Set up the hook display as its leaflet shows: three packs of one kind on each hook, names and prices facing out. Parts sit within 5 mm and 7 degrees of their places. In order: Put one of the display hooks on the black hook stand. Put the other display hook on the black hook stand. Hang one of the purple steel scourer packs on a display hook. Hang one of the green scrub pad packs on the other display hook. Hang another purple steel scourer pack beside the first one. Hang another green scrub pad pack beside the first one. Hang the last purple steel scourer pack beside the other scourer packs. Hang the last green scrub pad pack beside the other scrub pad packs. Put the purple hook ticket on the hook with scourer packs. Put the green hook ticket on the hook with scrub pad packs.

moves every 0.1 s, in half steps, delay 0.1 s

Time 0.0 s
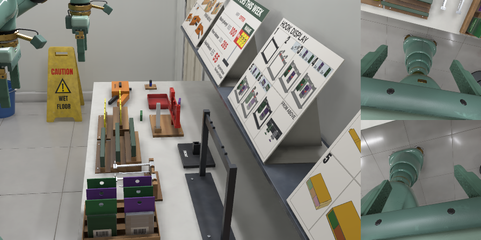C526 R403609498503600497515497401110e384585437 L425608590497600501514502401110e380568642

hold
B501500500
B504500500
R500500500 L500500500 B507500500
B510500500
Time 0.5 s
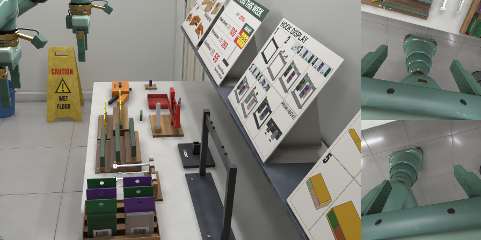C526 R404609498503600497515497401110e385585437 L426608590497600501514502401110e382568643

B514500500
B517500500
B519500500
B522500499
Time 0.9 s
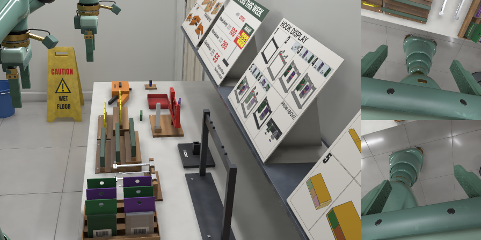C526 R411610499503600497515497401110e392585438 L433608591497600501514502401110e389568643

B524500499
B526500500
B526500500
B527500500
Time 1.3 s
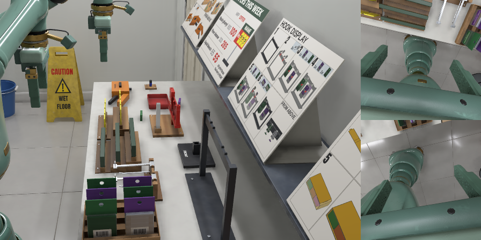C526 R422610501503600497515497401110e403585439 L444608592497600501514502401110e400568645

B527500500
B527500500
B526500499
B524500499
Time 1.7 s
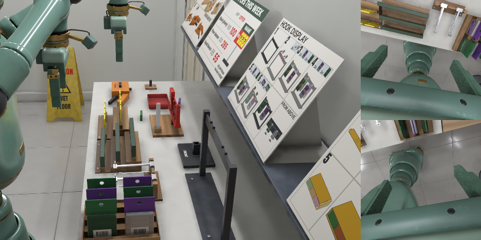C526 R434610502503600497515497401110e414585441 L456608594497600501514502401110e411568646

B522500500
B520500500
B518500500
B515500500
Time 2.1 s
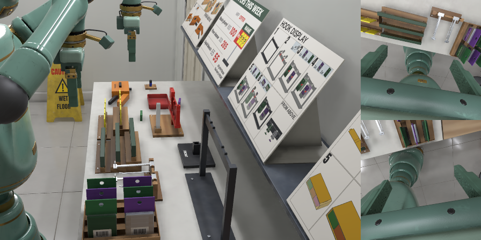C526 R442610503503600497515497401110e423585442 L465608595497600501514502401110e420568648

B512500500
B508500500
B504500500
hold
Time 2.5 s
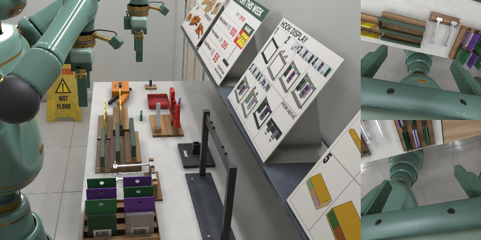C526 R446610504503600497515497401110e427585443 L469608595497600501514502401110e424568648

hold
hold
hold
R501508508499500498500 L497502510
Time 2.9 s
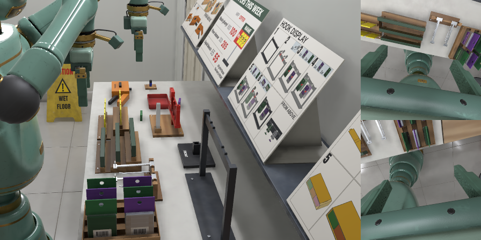C526 R446610504503600497515497401110e427585443 L468608595497600501514502401110e424568648

R503518518500500496493e507500506 L494504524501500497500
R505532535502500493500e515504511 L492508541500500496500
R509546548503500490493 L491512557500500494500
R512556560502500489500 L491516567500500494500
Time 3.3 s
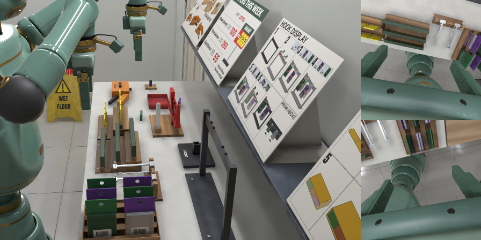C526 R447616511508600498515497401096e431586445 L467610604500600501514501401110e421570656

R514562565501500487493 L490516574502500493500
R513564570503500486500 L488516577502500493500
R512566570503500486493 L488516577502500493500
R512568570503500486500 L488518577502500495500
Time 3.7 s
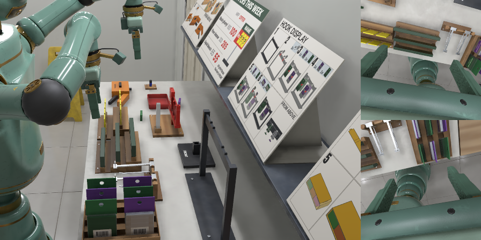C526 R450631525517598498514496401082e441591455 L465614620506600502514501401110e413575670

R513566570503500486493 L489518579502500493500
R515566569504500483500 L490518581502500493500
R513564568504500483493 L488516581502500493500
R513564570503498486500 L487518580502500493500
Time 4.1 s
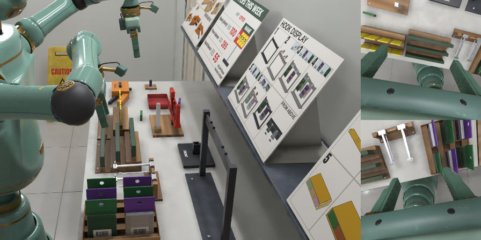C526 R454645540528596500513496401068e451597468 L463619638511599503514501401110e404582681

R515564573503498486493e535540575 L489518579502500493500
R515564573503500484500 L489516579502498493500
R515566569503500484493 L487516580502498493500
R515564567503500486500 L487516578502500493500
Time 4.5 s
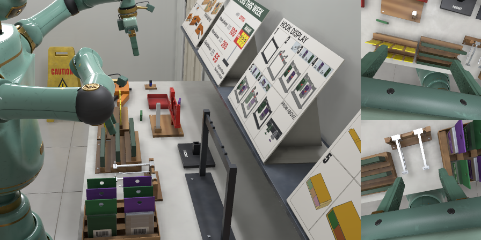C526 R457660556538593501514496401054e457605485 L460623655517599503514501401110e393590690

R515560563504500488494e511516564 L489516573502500493500
R518558553502500489500e506500562 L491516567502500493500
R521558544503500490496e504500550 L493514560502500495500
R523558532e501510538 L494510545503500497500
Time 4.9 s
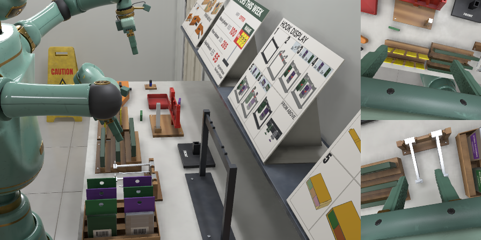C526 R461673568544590503513496401044e459607498 L458627670522598504514501401110e385596695

R527558520501498497496e500512528 L495506527501500497500
R528556513501498497500 L498502511
R527554509501500497496
R524550508e500524511
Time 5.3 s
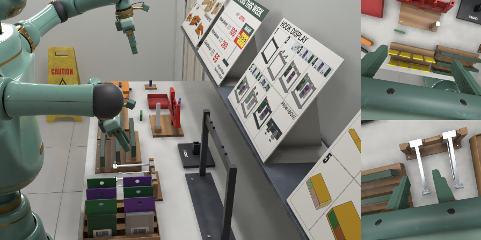C526 R466686572546589503513497401036e459611503 L458627674523597505514501401110e382597695

R522546509e499512515
R517534506e499512513
R510522503e500510504 L498500501
R504510500
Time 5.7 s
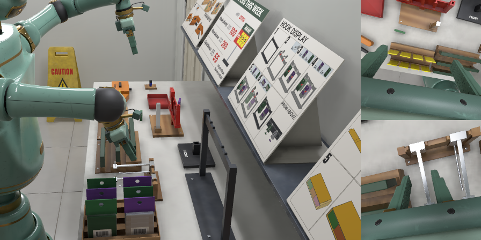C526 R470694573546589503513497401036e459614505 L458628674523597505514501401110e382597695

hold
hold
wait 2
R499502498
R502506499500500500497
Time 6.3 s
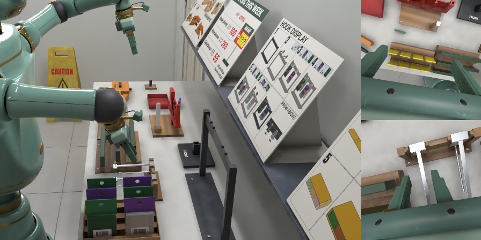C526 R470694573546589503513497401036e459614505 L458628674523597505514501401110e382598695

R504512499
R506516498
R506518500
R506518500
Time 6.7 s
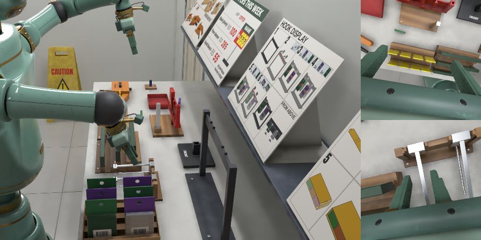C526 R472698573546589503513497401033e459617505 L458628674523597505514501401110e382598695

R507518497
R509520496
R508518499500498500497
R506516500
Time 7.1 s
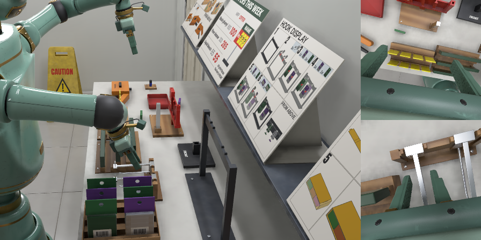C526 R474702573546589503514497401031e459620505 L458628674523597505514501401110e382598695

R504512500500500500500
R503508501
hold
hold
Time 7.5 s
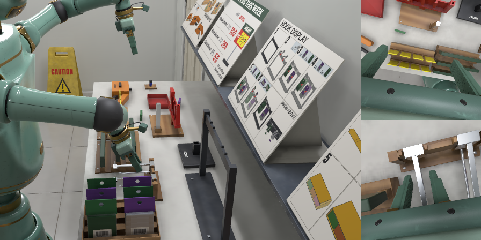C526 R475704573546589503514497401030e458621506 L458628674523597505514501401110e382598695

hold
hold
R499500498500500500470
hold
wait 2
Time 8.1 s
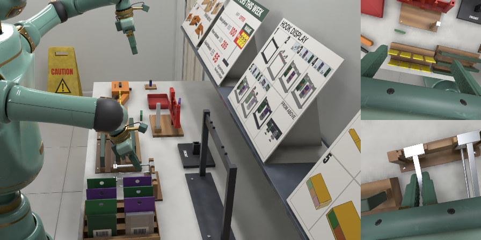C526 R475704573546589503514497401007e458621506 L458628674523597505514501401110e382598695

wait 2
R500496500
R498494501
R498488501
R498484501
R497482499
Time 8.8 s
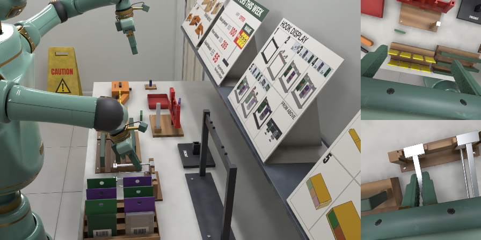C526 R475702573546589503514497401007e458620506 L458628674523597505514501401110e382598695

R497482499
R497482499
R498480501
R498480501501500502500
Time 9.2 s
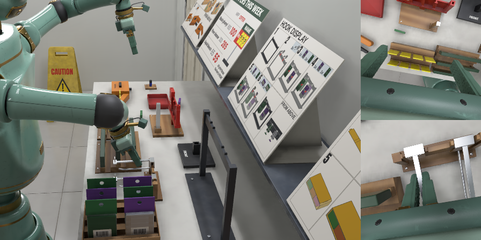C526 R474699573546589503514497401007e459617505 L458628674523597505514501401110e382598695

R498480501
R500480500
R502478499498500501500
R502474499
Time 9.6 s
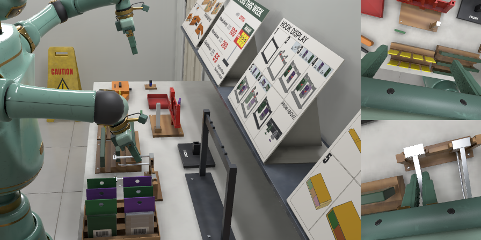C526 R474695573545589504514497401007e459614505 L458628674523597505514501401110e382598695

R502470499
R505464496
R511458494501500502500e501482485
R516456492
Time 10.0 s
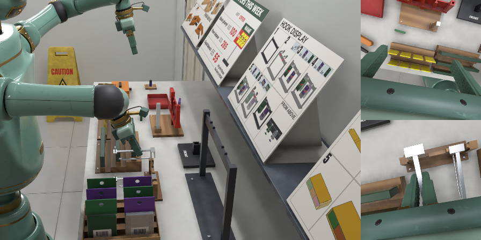C526 R475688573545589503514496401007e459609502 L458628674523597505514501401110e382598695

R524454489
R531452486
R537452484
R540454483
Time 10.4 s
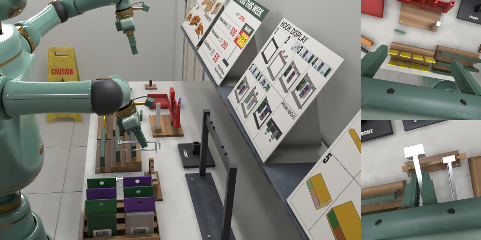C526 R481678570544590503514497401007e459603498 L458628674523597505514501401110e382598695

R542454482
R542454482
R543454484
R545452483
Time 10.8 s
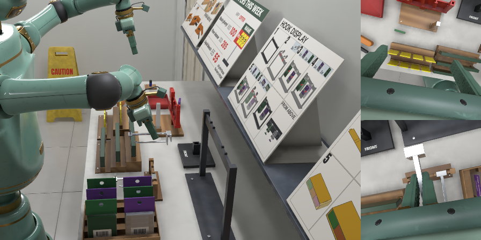C526 R491668566544590503514497401007e458598494 L458628674523597505514501401110e382598695

R544454481
R544452481500500500500
R542454480
R540454483
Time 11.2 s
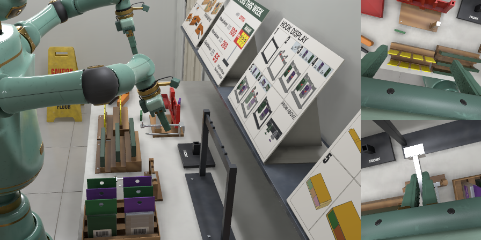C526 R500658562543590503514497401007e457594491 L458628674523597505514501401110e382598695

R540458483
R540464487
R539470490
R538478492
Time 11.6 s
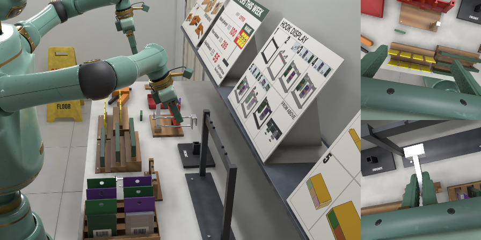C526 R509650559543590503514497401007e456591491 L458628674523597505514501401110e382598695

R537486495
R532492499
R526496501
R522500502
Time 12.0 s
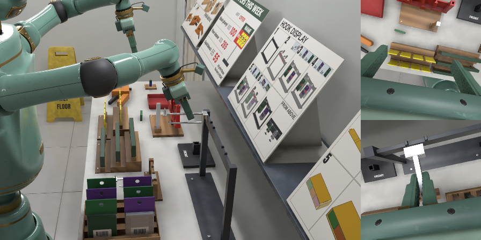C526 R517647558543590503514497401007e457591495 L458628674523597505514501401110e382598695

R520500501
R516500498
R510498498
R504498499
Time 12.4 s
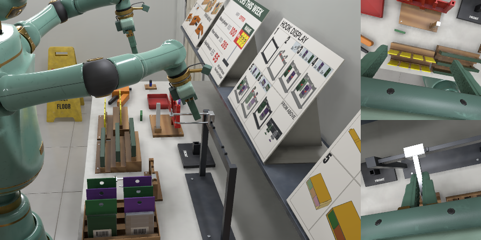C526 R521647558543590503514497401007e457592497 L458628674523597505514501401110e382598695

hold
hold
hold
R500502500
R500504500
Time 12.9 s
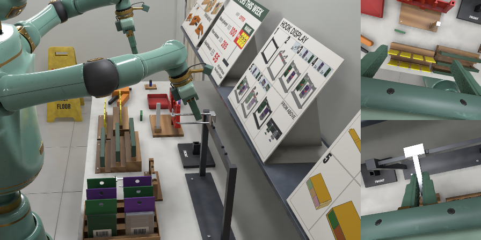C526 R522648558544590503514497401007e457593497 L458628674523597505514501401110e382598695

R498506501
R498508501
R500510500
R502508499
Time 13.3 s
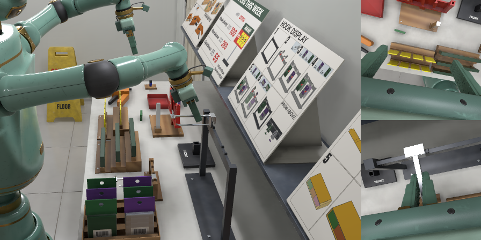C526 R522650559544590503514497401007e457594497 L458628674523597505514501401110e382598695

R502506499
R499506498
R499504498
R499502498
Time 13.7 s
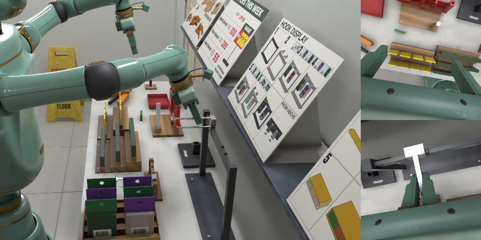C526 R522651558544590503514497401007e457595497 L458628674523597505514501401110e382598695

R498502501
hold
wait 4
R497496499
hold
